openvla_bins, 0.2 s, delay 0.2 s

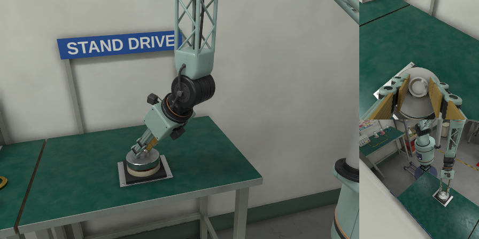R -124 98 968, -47 52 71, 65 -34 68, 43. Base. Camera 585, -4 -91 -42

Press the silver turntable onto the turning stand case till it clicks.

128 130 129 128 128 128 49 128 128 128
